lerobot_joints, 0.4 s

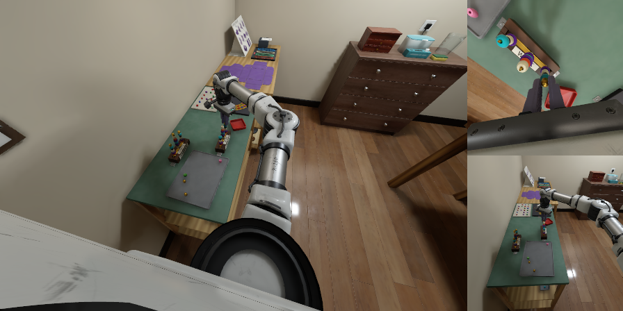R joints 9 90 -93 59 -88 88 -99, 862 229 115, 0 0 -100, 52 85 0, 13. Torso joints 630. Base. Camera 243 19 655, 60 16 -79, 25 -97 0
{"j1.pos": 9.2, "j2.pos": 90.4, "j3.pos": -92.8, "j4.pos": 59.0, "j5.pos": -88.4, "j6.pos": 87.6, "j7.pos": -98.8, "grip.pos": 12, "t1.pos": 630.1, "forward.pos": 0.0, "left.pos": 0.0, "turn_left.pos": 0.0}

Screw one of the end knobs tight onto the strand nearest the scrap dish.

{"j1.pos": 9.3, "j2.pos": 90.7, "j3.pos": -93.4, "j4.pos": 59.0, "j5.pos": -87.6, "j6.pos": 87.1, "j7.pos": -43.0, "grip.pos": 9, "t1.pos": 630.2, "forward.pos": -0.1, "left.pos": 0.1, "turn_left.pos": 0.0}
